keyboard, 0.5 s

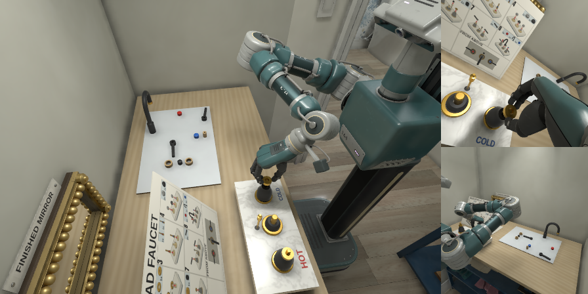R 127 567 388, 0 100 -1, -100 0 2, 22, tips 14 26 125, 23 63 125, 6 63 126, -10 42 59, -22 40 53. Base. Camera 717, -2 74 68, 100 2 0

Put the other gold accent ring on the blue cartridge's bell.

> f15 j1 x15
